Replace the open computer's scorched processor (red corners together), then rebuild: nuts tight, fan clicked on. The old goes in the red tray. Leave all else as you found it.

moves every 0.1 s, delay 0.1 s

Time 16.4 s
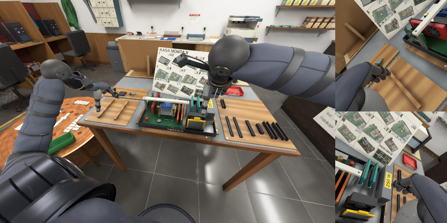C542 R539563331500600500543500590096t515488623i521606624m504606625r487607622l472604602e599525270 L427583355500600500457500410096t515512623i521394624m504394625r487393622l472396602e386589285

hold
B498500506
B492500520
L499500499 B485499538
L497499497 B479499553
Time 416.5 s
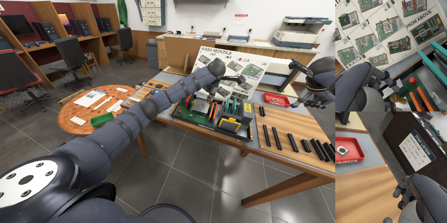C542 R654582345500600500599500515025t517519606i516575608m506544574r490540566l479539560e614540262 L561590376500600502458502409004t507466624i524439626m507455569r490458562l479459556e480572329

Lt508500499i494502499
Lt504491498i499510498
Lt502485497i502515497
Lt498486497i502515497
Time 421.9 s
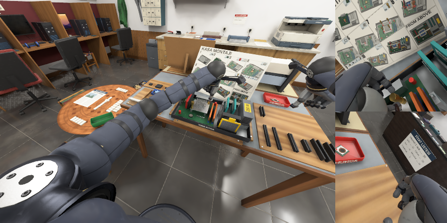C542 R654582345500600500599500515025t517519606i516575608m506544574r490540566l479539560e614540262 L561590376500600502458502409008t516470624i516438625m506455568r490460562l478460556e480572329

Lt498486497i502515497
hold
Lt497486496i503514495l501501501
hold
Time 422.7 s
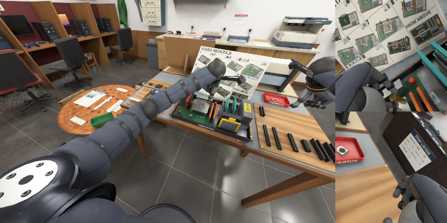C542 R654582345500600500599500515025t517519606i516575608m506544574r490540566l479539560e614540262 L562590376500600502458502409001t510465624i520442626m506455570r490460563l479461557e480572330

Lt502484497
Lt496497500i502502500
Lt495499500i504500500
Lt494501500i505499500
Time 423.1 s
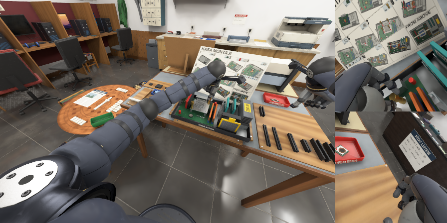C542 R654582345500600500599500515025t517519606i516575608m506544574r490540566l479539560e614540262 L561589376500600502458502409000t506463625i525444626m506455571r490460563l479461557e480572330

Lt498502500i502497500
Lt504506500i497494500
Lt510508500i491493500
Lt512507500i488495500
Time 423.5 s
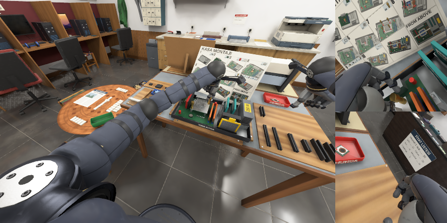C542 R654582345500600500599500515025t517519606i516575608m506544574r490540566l479539560e614540262 L561590376500600502458501409002t505464624i526440626m506455571r490460563l479461557e480572329

Lt509503500i491500500
Lt505494498i496507498
Lt502487497i501514497
Lt502485496i503515496
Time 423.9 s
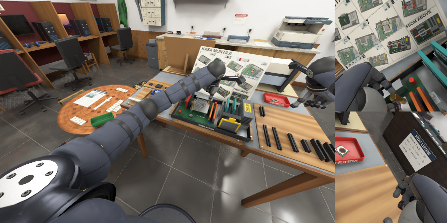C542 R654582345500600500599500515025t517519606i516575608m506544574r490540566l479539560e614540262 L561590376500600502458501409005t515467624i515440625m507455571r490460563l479461557e480572329

Lt498487496
Lt498487496i502514495
Lt498486496i502514495
Lt499485496i503514495
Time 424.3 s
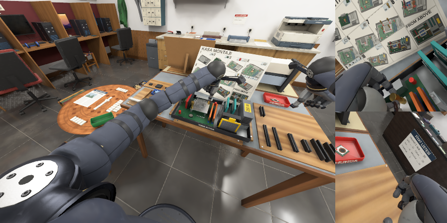C542 R654582345500600500599500515025t517519606i516575608m506544574r490540566l479539560e614540262 L561590376500600502458502409003t514466624i516441626m507455571r490460563l479461557e480572329

Lt499484496
Li504515495
Lt501484497
Lt502484497
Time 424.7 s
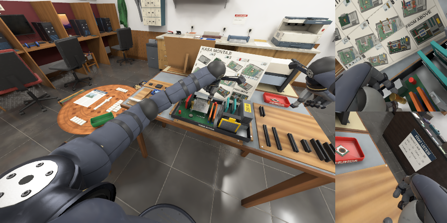C542 R654582345500600500599500515025t517519606i516575608m506544574r490540566l479539560e614540262 L561590376500600502458502409001t509465624i522442626m506455571r490460563l479461557e480572329

Li498514495
Lt497499500i503500500
Lt495501500i505498500
Lt496503500i503497500
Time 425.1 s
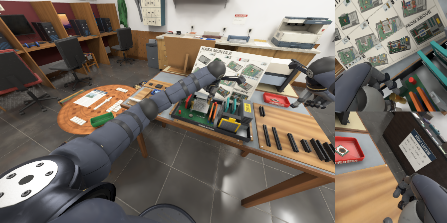C542 R654582345500600500599500515025t517519606i516575608m506544574r490540566l479539560e614540262 L561590376500600502458502409000t505463625i526444626m506455571r490460563l479461557e480572330

Lt501505499i499495500
Lt508507500i493494500
Lt512507500i488494500
Lt511505500i490497500
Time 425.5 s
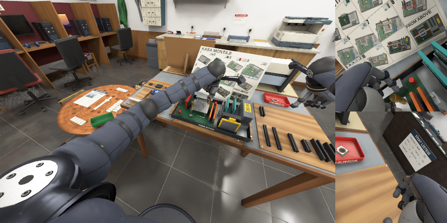C542 R654582345500600500599500515025t517519606i516575608m506544574r490540566l479539560e614540262 L561590376500600502458502409004t507466624i524439626m506455571r490460563l479461557e480572329

Lt506498499i494504499
Lt503489498i499511498
Lt502485497i502516497
Lt498486497i502514497
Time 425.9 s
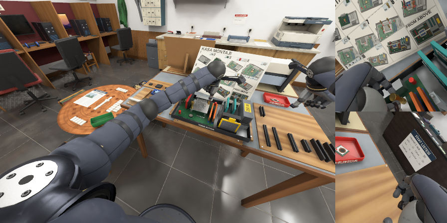C542 R654582345500600500599500515025t517519606i516575608m506544574r490540566l479539560e614540262 L561590376500600502458502409004t515467624i516440625m507455571r490460563l479461557e480572329

Li503514496
Lt498486496i503514495
hold
Lt499485496i503514495
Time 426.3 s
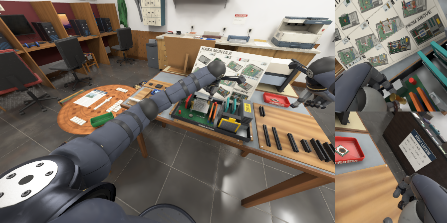C542 R654582345500600500599500515025t517519606i516575608m506544574r490540566l479539560e614540262 L561590376500600502458502409003t513466624i517441626m506455571r490460563l479461557e480572329

Lt500484496i503514495
Li502515495
Lt502484496i501515495
Lt503484497
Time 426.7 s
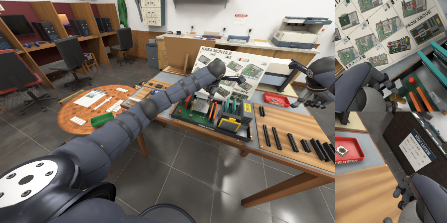C542 R654582345500600500599500515025t517519606i516575608m506544574r490540566l479539560e614540262 L561590376500600502458502409000t509464624i522443626m506455571r490460563l479461557e480572329

Lt496497500i503502500
Lt495500500i504499500
Lt495501500i504498500
Lt499504500i501496500
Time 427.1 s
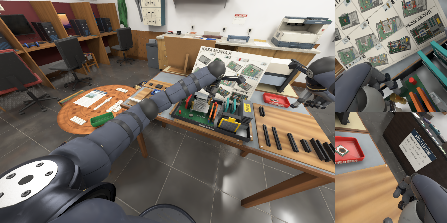C542 R654582345500600500599500515025t517519606i516575608m506544574r490540566l479539560e614540262 L561590376500600502458502409000t503463625i527444626m506455571r490460563l479461557e480572329

Lt505506500i495493500
Lt511508500i490493500
Lt512507500i488495500
Lt509502500i492501500
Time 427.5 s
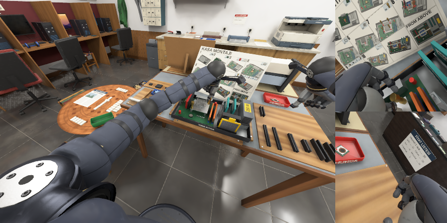C542 R654582345500600500599500515025t517519606i516575608m506544574r490540566l479539560e614540262 L561590376500600502458501409006t510468624i521437626m506455571r490460563l479461557e480572329

Lt504492498i497509498
Lt502486497i501515497
Lt498486496i502515496
hold
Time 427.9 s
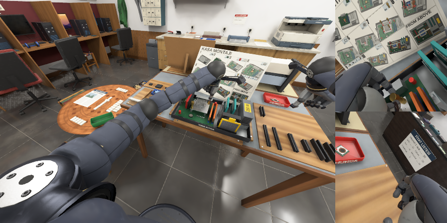C542 R654582345500600500599500515025t517519606i516575608m506544574r490540566l479539560e614540262 L561590376500600502458502409003t515467624i516441626m507455571r490460563l479461557e480572329

Lt498486496i503514495
hold
Lt499485496i504514495
Lt499484496i504514495
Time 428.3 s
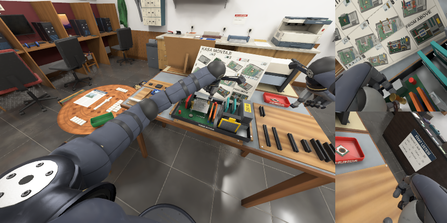C542 R654582345500600500599500515025t517519606i516575608m506544574r490540566l479539560e614540262 L561590376500600502458502409003t513466624i517441626m507455571r490460563l479461557e480572329

Li503515495
Lt501483496i502515495
Lt503484497
Lt497497500i503503500
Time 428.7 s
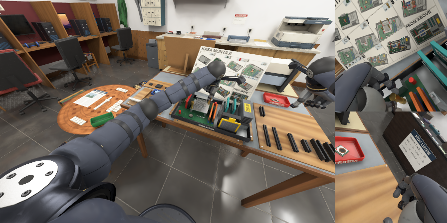C542 R654582345500600500599500515025t517519606i516575608m506544574r490540566l479539560e614540262 L561590376500600502458502409000t508464624i524444626m506455571r490460563l479461557e480572329

Lt496499500i503500500
Lt495501500i504498500
Lt497502500i502497500
Lt503505500i497494500
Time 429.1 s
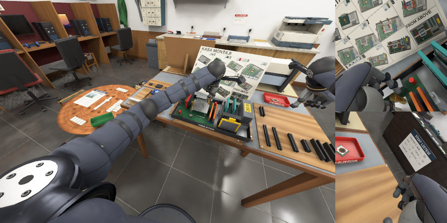C542 R654582345500600500599500515025t517519606i516575608m506544574r490540566l479539560e614540262 L561590376500600502458502409000t502463624i528444626m506455571r490460563l479461557e480572329

Lt509507500i491493500
Lt512507500i488494500
Lt510504500i491499500
Lt506496499i496506499
